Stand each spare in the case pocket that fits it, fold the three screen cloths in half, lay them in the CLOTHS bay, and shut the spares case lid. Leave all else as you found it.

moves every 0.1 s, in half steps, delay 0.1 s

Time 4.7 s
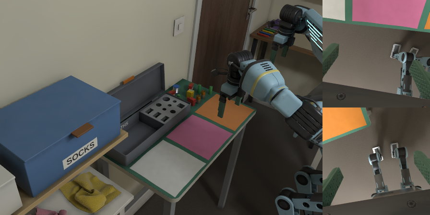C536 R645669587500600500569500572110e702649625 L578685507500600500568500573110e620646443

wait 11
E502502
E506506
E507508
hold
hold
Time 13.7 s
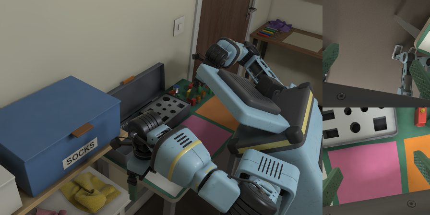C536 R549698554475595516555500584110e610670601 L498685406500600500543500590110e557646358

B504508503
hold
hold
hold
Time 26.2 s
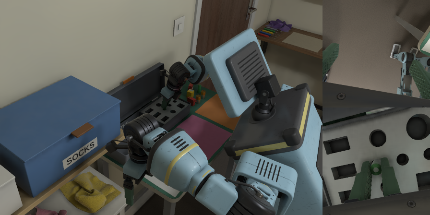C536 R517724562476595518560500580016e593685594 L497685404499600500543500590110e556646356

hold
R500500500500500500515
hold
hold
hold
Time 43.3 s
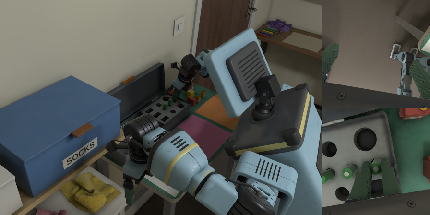C536 R530724579476595518560500580016e610687604 L497685404499600500543500590110e556646356

hold
hold
R500500500499500498512
hold
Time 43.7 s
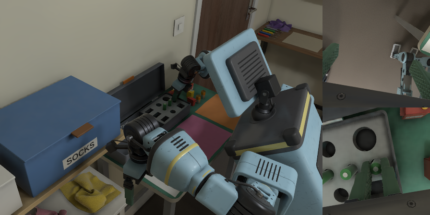C536 R530724579477596518560500580023e610687604 L497685404499600500543500590110e556646356

R500500500500500500500
hold
hold
hold
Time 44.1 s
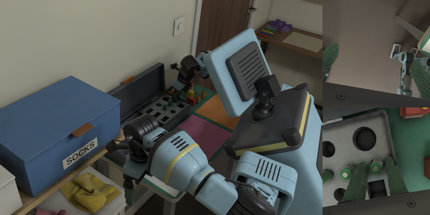C536 R530724579477596518560500580028e610687604 L497685404499600500543500590110e556646356

R500490500
R500478500
R500466500
R503460500
R513456507
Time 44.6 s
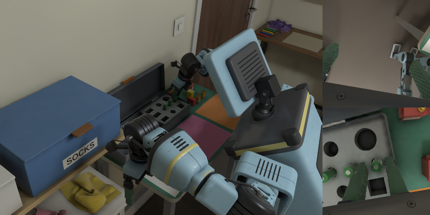C536 R530719579477596518560500580028e609684603 L497685404499600500543500590110e556646356

R527456519500500500503
R547474535
R565496549
R574508554500500500503
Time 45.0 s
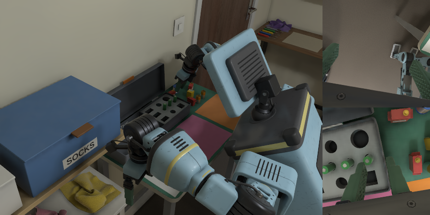C536 R537712584476596518560500580031e619683607 L497685404500600500543500590110e556646356

R576510553500500500505
R574510551e586512517
R574512554500500500503e589510508
R574512554
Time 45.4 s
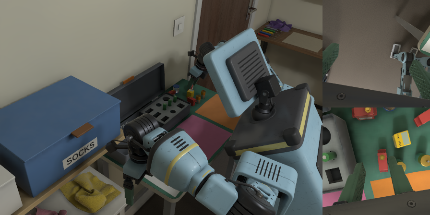C536 R556714597476595518560500580039e638686611 L497685404499600500543500590110e556646356

R573512553
R560516545
R545526536
R524536525
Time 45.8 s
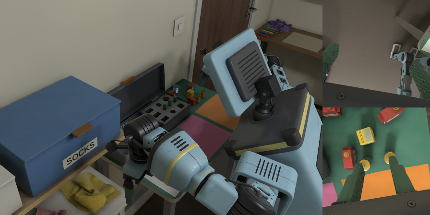C536 R568717606476595518560501580039e654690611 L497685404499600500543500590110e556646356

R505544514500500497503
R496548505
R494544502500500500500
R497538502
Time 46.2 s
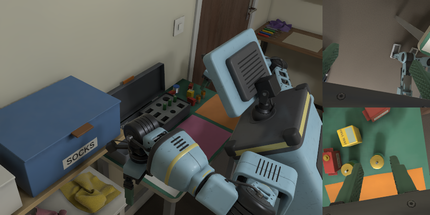C536 R569727609477596518560500580042e656693611 L497685404499600500543500590110e556646356

R501532502
R500524500
R500518500
hold
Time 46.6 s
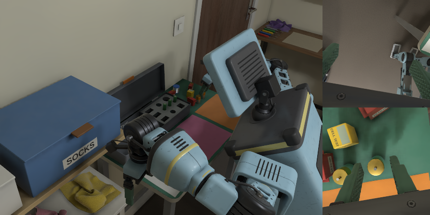C536 R569733609477596518560500580042e657694611 L497685404499600500543500590110e556646356

R500502500
hold
hold
R500500500500500500494
hold
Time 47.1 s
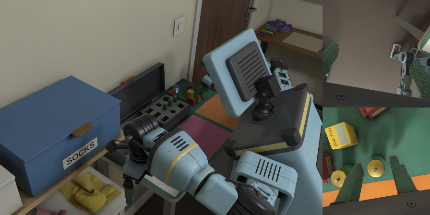C536 R569734609477596518560500580041e657694611 L497685404499600500543500590110e556646356

R500500500500500500494
hold
R500500500500500500494
hold
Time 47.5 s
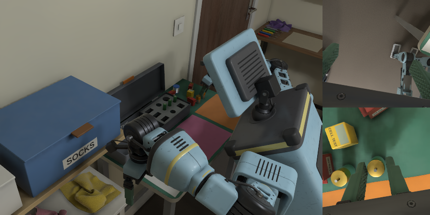C536 R569734609477596518560500580025e657694611 L497685404499600500543500590110e556646356

R500500500500500500494
hold
hold
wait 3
R500488500
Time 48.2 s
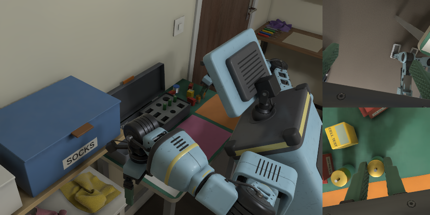C536 R569734609477596518560500580024e657694611 L497685404499600500543500590110e556646356

R500472500
R500456500
R500448500
R500444500e490482503
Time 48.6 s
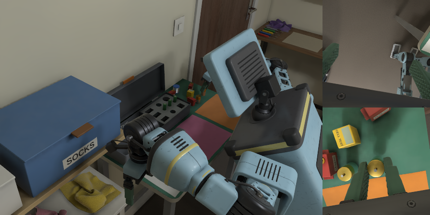C536 R569724609476596518560500580024e656693611 L497685404499600500543500590110e556646356

R500442500e486482501
R496438498e482482499
R491438494e473480501
R470454480e458478502
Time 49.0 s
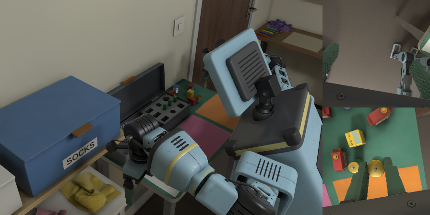C536 R568713608476596517560500580024e652688611 L497685404499600500543500590110e556646356

R449476466
R433490455
R428498452
R425500451
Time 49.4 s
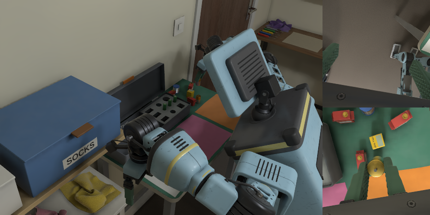C536 R553710598477596518560500580024e637685611 L497685404499600500543500590110e556646357

R425500451
R426500449
R426500449
R424500450
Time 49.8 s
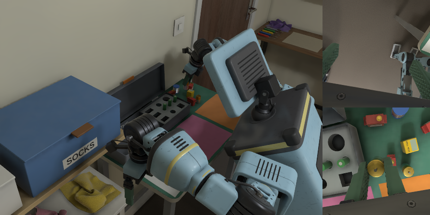C536 R537709588477596518560500580024e619682607 L497685404499600500543500590110e556646357

R425500451e426484469
R427500450
R427498450
R424500450
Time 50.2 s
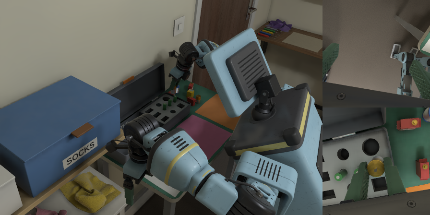C536 R521710577477596518560500580024e602680599 L497685404499600500543500590110e556646356

R428500452
R446508463
R465518477
R484526489
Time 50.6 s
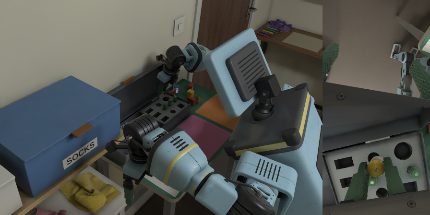C536 R511712570477596518560500580024e591679591 L497685404499600500543500590110e556646356

R495530496
R500526500
R501522502
R500512500
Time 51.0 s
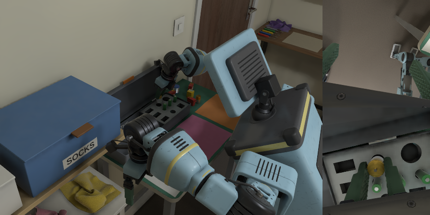C536 R510717570477596518560500580024e591682592 L497685404499600500543500590110e556646356

hold
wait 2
R500500500
R500502500
R500506500
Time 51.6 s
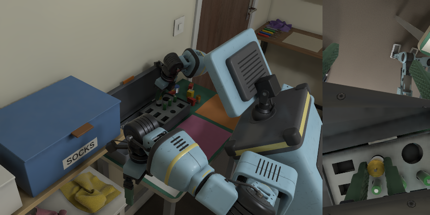C536 R510718570476596518560500580024e591683592 L497685404499600500543500590110e556646356

R500506500
R500506500
R502508499
R502508499
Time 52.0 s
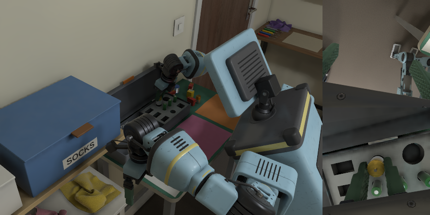C536 R510720570476596518560500580024e591684592 L497685404499600500543500590110e556646356

R500508500
R500508500
R500510500
R500510500
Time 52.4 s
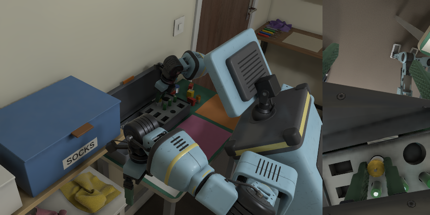C536 R510722570477596518560500580024e591685592 L497685404499600500543500590110e556646356

R500512500
R500512500
R500512500
R500510500
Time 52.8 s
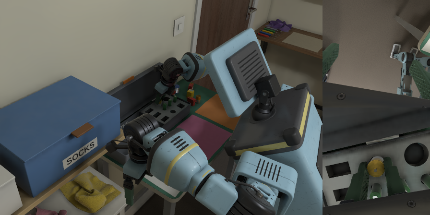C536 R510725570476596518560500580024e591686593 L497685404499600500543500590110e556646356

R500508500
hold
hold
hold
R500500500500500500514
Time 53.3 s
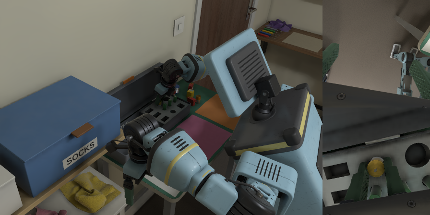C536 R510725570476596518560500580024e591686593 L497685404499600500543500590110e556646356

hold
hold
hold
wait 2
R500488500
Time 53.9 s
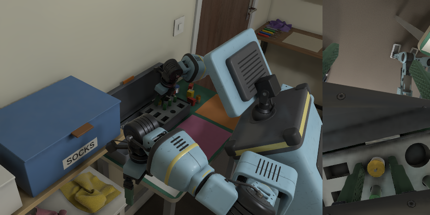C536 R510725570477596518560500580038e591686593 L497685404499600500543500590110e556646356

R502474499
R502462499
R506456501
R518454504500502500500
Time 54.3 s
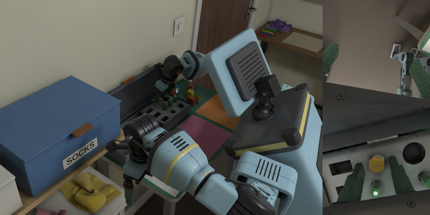C536 R511717570477596518560500580038e591683592 L497685404500600500543500590110e556646356

R532458506499506498500
R534472509497516500500
R530490513494528499503
R528500517492534499500
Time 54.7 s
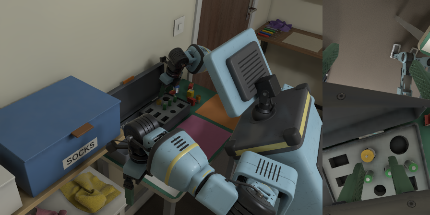C536 R518712572480596518572502570041e595680595 L497685404499600500543500590110e556646356

R527504519492536499500e518498514
R529504518493536500500e518498514
R531504517494534499500e521502514
R529504518493534498500e517504512
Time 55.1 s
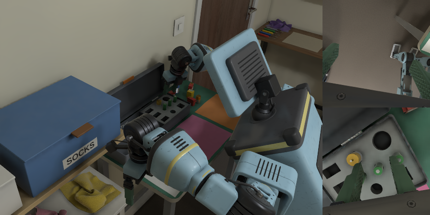C536 R523713575484597518586505551041e599681597 L497685404500600500543500590110e556646356

R527504519492536499503e517502512
R528504517492534499500e523490510
R529504515492534499504e526482511
R531504517493536498500e523490510
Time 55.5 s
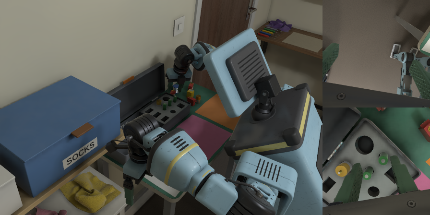C536 R530714580490598516597506524046e604679600 L497685404499600500543500590110e556646356

R529504518494536499500e521502511
R529506518493534500500e525504513
R528504517492534499500
R528504517492534499500
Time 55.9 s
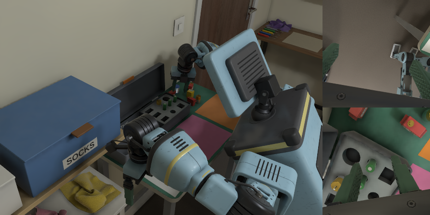C536 R537715583494599513600506497046e609679603 L497685404499600500543500590110e556646356

R528504517492534499504
R528504517493536498500
R528504517493536498500
R528504517493534500500
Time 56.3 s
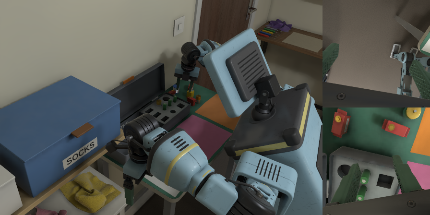C536 R542715586497600509596505474050e614681605 L497685404499600500543500590110e556646356

R528504517493534500500
R528504517493534498500
R528504517493536498504
R527506515493536500500
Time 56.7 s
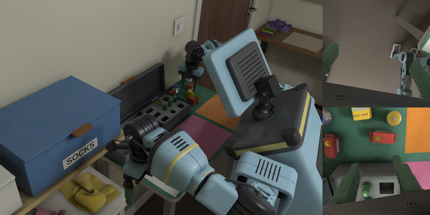C536 R548716590500600504586503449054e620682607 L497685404500600500543500590110e556646356

R524508515493534500500
R520514513494526499500
R514524509496518498500
R509534506
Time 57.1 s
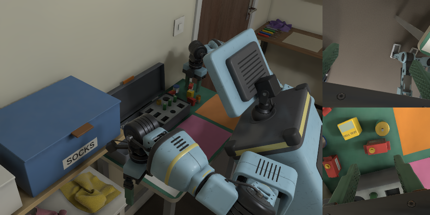C536 R552719593500600500574500433054e625685609 L497685404499600500543500590110e556646356

R504540502
R500536500e507508502
R500530500
R500516500
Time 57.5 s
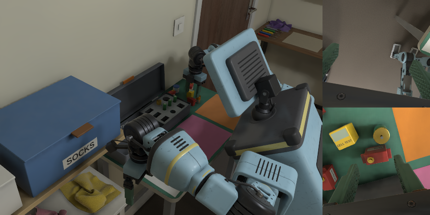C536 R553728593501600500574500433054e626687609 L497685404499600500543500590110e556645356

hold
hold
R500504500
R500508500
R500514500
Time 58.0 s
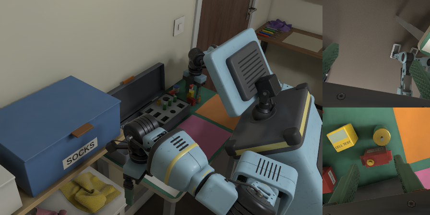C536 R553729593501600500574500433054e626688610 L497685404500600500543500590110e556645356

R500516500
R500516500
R500516500
R500514500
